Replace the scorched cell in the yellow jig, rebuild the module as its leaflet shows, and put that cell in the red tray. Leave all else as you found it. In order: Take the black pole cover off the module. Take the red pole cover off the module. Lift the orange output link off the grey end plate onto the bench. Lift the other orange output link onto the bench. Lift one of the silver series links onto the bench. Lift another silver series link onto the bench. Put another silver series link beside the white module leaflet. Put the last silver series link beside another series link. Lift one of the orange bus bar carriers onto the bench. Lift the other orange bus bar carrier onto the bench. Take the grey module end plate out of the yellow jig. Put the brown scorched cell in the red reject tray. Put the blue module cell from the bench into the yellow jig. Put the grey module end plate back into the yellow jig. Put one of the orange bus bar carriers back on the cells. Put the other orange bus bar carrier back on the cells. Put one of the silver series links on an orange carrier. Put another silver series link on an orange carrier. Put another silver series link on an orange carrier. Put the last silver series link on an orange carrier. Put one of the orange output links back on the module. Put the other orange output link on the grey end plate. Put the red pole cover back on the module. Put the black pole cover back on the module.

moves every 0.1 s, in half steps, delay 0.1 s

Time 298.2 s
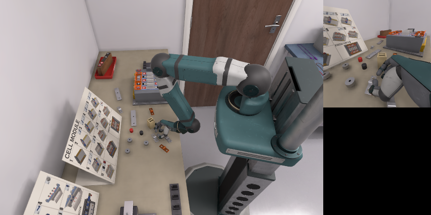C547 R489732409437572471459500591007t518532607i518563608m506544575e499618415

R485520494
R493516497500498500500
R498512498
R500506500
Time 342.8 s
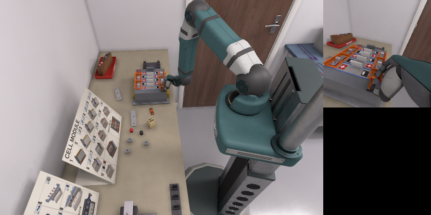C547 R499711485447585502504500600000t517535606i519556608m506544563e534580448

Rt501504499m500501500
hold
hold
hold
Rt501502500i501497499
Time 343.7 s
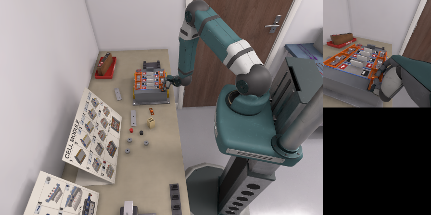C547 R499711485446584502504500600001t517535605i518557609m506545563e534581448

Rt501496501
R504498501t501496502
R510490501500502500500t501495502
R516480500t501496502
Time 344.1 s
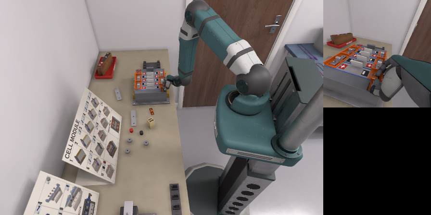C547 R499711485447585502504500600005t517533604i518560608m506545563e534580448

R520474501500504500500t501501501i500502500m500499504
R518478499t500502500m500498507
R512484498500502500500t500502500i500501500m500498508
R508492499m500500506
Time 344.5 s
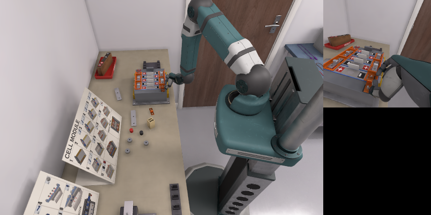C547 R503706485447585503507500600006t518532606i518562608m506543568e537575447

R504496501m500501504
hold
Rm500500502
hold
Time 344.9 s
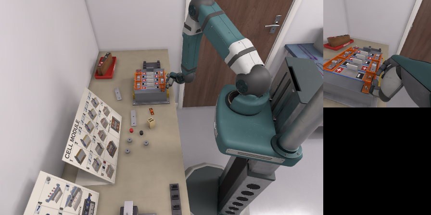C547 R504705485447585504507500600006t518532606i518562608m506544573e537575447

hold
R492488487500496500500t500499500i499501500
R480480473500492500500
R464484451500486498500
R451496430500480498500
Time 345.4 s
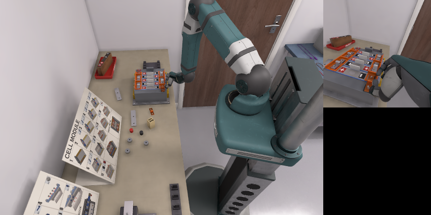C547 R502703483447585502505500600007t518531606i518563608m506543574e536573446

R444504421502476498500
R444512419501474496500
R449532429499478496500
R459552443500482498500
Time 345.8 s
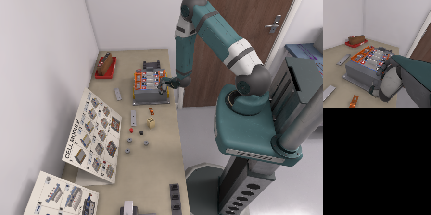C547 R492704467449586494488499599007t518531606i518563608m506544574e527572439

R475560467500490500500
R488560486
R497556494
R500550498
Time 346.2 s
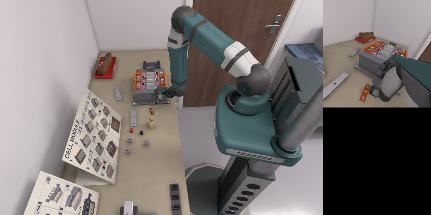C547 R486716459451586490480500598007t518531606i518563608m506544574e520584438

R500548500
R500546500
R500538502
R500528502
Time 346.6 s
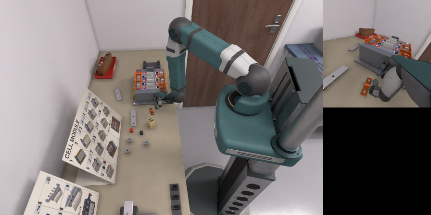C547 R486726459451586490480500598007t518531606i518563608m506544574e517594440

R502520502
R502514500
hold
R500502500
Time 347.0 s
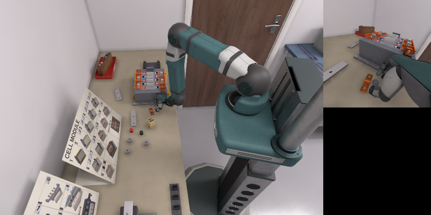C547 R486731459450586490480500598007t518531606i518563608m506544574e517599441

hold
hold
hold
R487506496500498500500
R477514493500494500500
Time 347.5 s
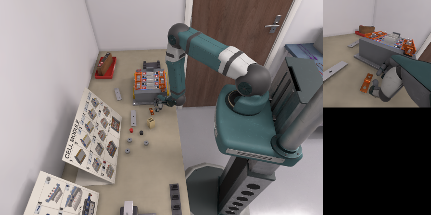C547 R486731459450586490480500598007t518531606i518563608m506544574e517600441

R477520493
R483520496500496500500
R491518497
R498512498
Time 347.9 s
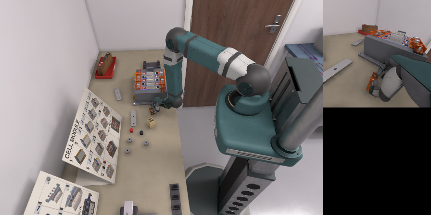C547 R482735458451586488477500597007t518531606i518563608m506544574e515603439

R500506500
hold
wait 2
Rt500505500i501495500
hold
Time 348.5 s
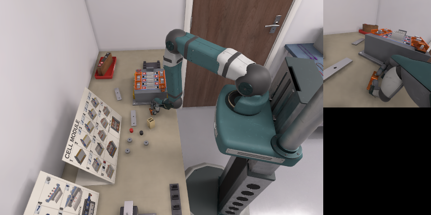C547 R481737458451586488476500597007t518531606i518563608m506544574e515605439

Ri501495500
Ri500495500
Rt500497499i500499499
Rt500500498i500498498m500500499
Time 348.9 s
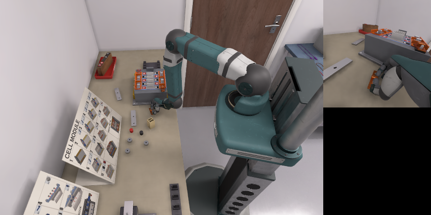C547 R481737458451586488476500597000t518535607i518557609m506543574e515605439

Rt501503497i501496497m500500497
Ri501497498
Rt501504499i501496499m500500497
Rt500504499m500500497
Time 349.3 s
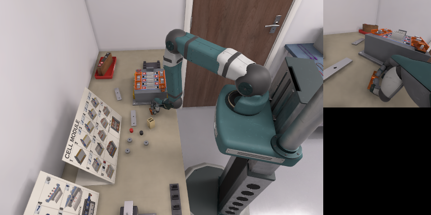C547 R481737458451586488476500597000t518535605i519556607m507544572e515605439

Rm500500497
Rt500505499i500495498m500500497
hold
Rm500500497
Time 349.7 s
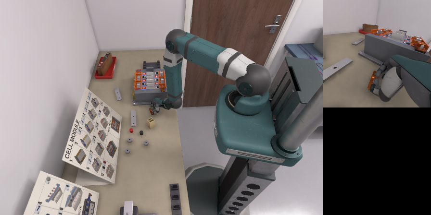C547 R481737458451586488476500597000t518535606i519556608m507544568e515605439

hold
Rm500500497
R500496500
R500490500
R500482500m500501499
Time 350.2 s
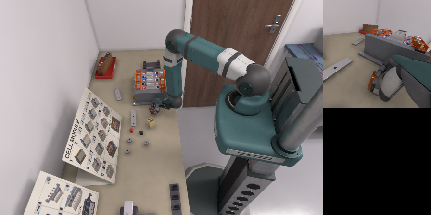C547 R481736458451586488476500597000t518535606i518556608m507544564e515605439

R500472500
R500468500
R500472500
R500478500
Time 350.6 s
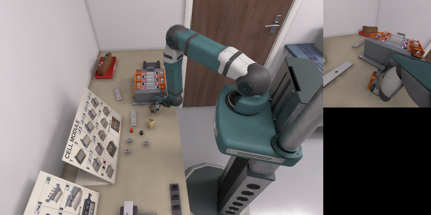C547 R482731458451586488477500597000t518535606i518556608m507545563e515599439

R500484500
R500492500
hold
hold
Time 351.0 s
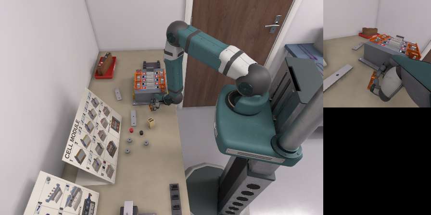C547 R482728458451586488477500597000t518535606i518556608m507545563e515596438

hold
R498480502
R497456509500502500500
R496430515
R493414521500504500500
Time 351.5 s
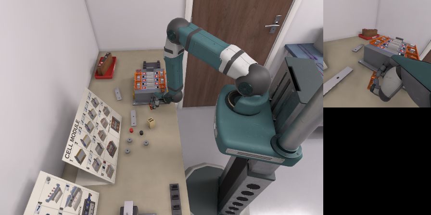C547 R481723459451586489477500597000t518535606i518556608m507545563e516592438

R487410536500506502500
R482420553498508502500
R475446575498510502500
R469472592500510502500
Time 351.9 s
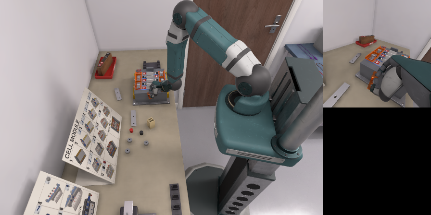C547 R479706466449586490481500598000t518535606i518556608m507545563e522575436

R468490600501512504500
R469496604501512504500
R469498604501512504500
R471498603501510504500
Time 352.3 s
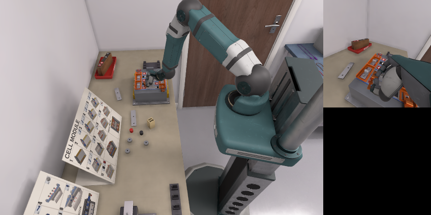C547 R471702487447584494489500599000t518535606i518556608m507545563e525576440

R471500603501510504500
R471500605501510504500
R471500603501510504500
R472500599501508504500
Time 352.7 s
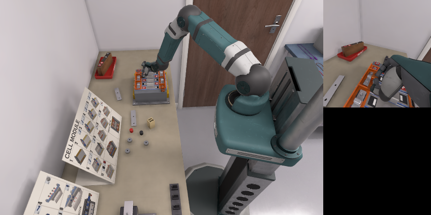C547 R464702508444583498496500600000t518535606i518556608m507545563e526585445

R478502584501508504500
R484504567
R490510544502504502500
R498516525
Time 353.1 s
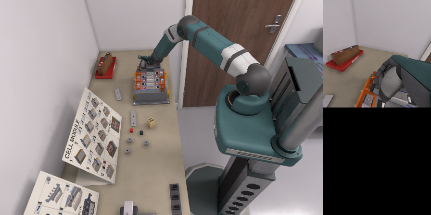C547 R458702526443582500501501600000t518535606i518556608m507545563e527596449

R499518510
R501516504
hold
hold
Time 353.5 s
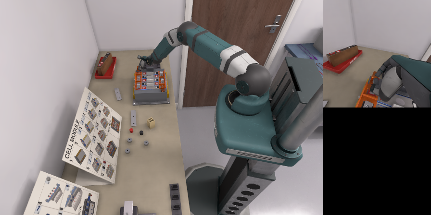C547 R457705529442582501502500600000t518535606i518556608m507545563e527602450

hold
hold
hold
R502510500
R502520500
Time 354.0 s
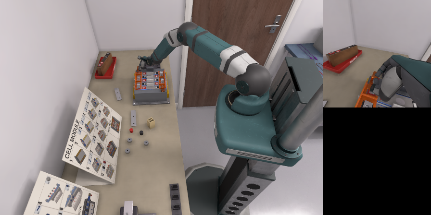C547 R457706530442581501502500600000t518535606i518556608m507545563e527602450

R502522500
R500518500
R502516500
R500510500
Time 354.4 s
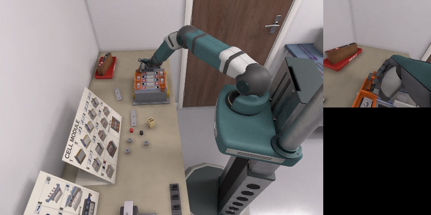C547 R458710529442582501502500600000t518535606i518556608m507545563e527606450

R500506500
hold
hold
hold
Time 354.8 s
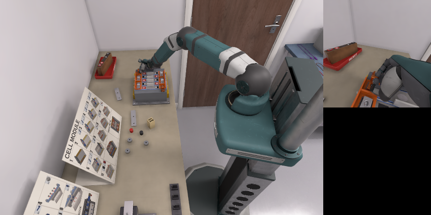C547 R458711530442581501502500600000t518535606i518556608m507545563e527608450

Rt500504498i501494496
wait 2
Rt500503498i501495497
Rt500501500i500498499
Rt500499500i500501500
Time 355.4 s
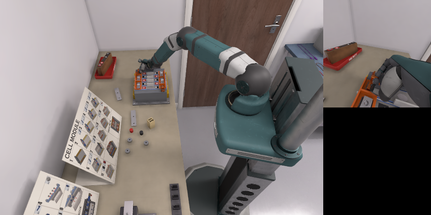C547 R458711529442582501502500600000t518535606i519556608m507545563e527608450

Rt500497501i500503500
Rt500496500i500504500
hold
hold
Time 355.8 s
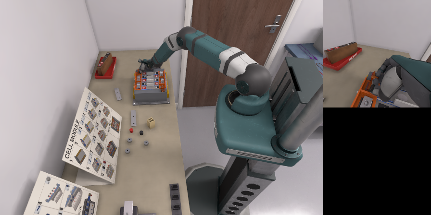C547 R458711529442582501502500600003t518534606i519558608m507545563e527608450

R504494501
R512486500t499497501i499502501
R516478502500502500500t499499500i499502500m500500501
R518474501500502500500t499501500m500499505
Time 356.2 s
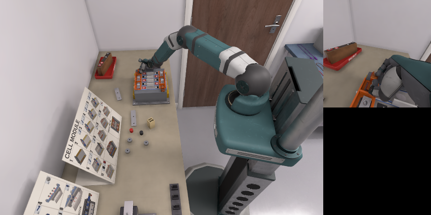C547 R459710529442582502503500600007t518531606i518561608m507545563e527606450

R514478500t500502500m500498507
R510484501m500499507
R506492499500502500500t500501500m500500505
R502496500m500501504
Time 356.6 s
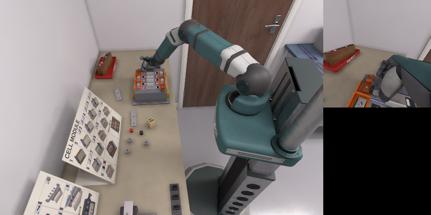C547 R462706529442582502504500600006t518532606i518562608m507543570e528600450

R500500500500500500500
hold
hold
hold
R498488484503494495500t499492500i499507499
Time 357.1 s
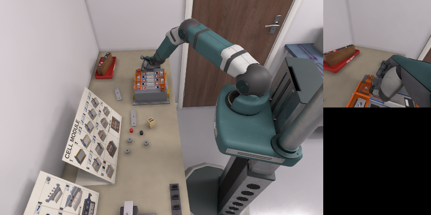C547 R462705530442582503504500600006t518532606i518562608m507544574e529599450

R495478466507486491500
R493480451510480486500
R491492437511474482500i500502500
R488496431513472482500
